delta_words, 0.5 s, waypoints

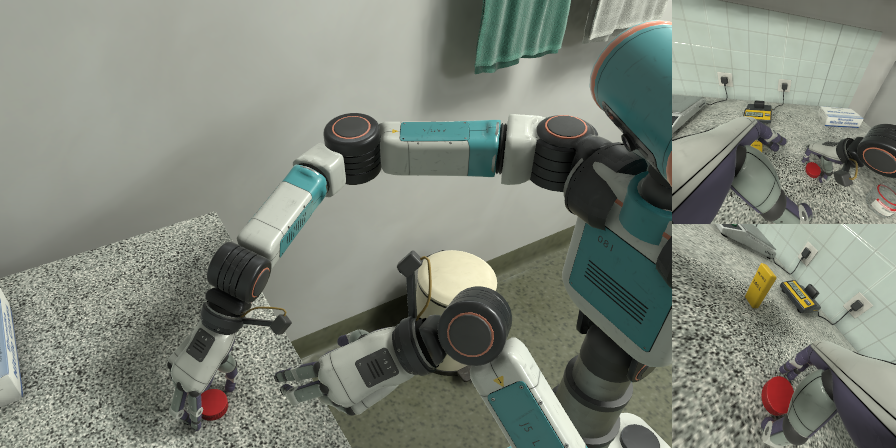R -197 802 508, 0 100 0, -62 0 -79, 63, tips 15 9 122, 24 87 123, 6 87 123, -9 31 78, -18 32 70. L -29 620 450, -46 71 54, 76 0 65, 83, tips 15 1 122, 24 -96 122, 6 -97 123, -9 -32 79, -18 -32 71. Camera 1717, 0 65 76, 100 1 0

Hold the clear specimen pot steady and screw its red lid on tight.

R down 1 close 8t500504500i500498500m500492500r500500499l500500500 L right 0 tipaway 0 open 1t500500500i500500500m500500500r500501500l500500500
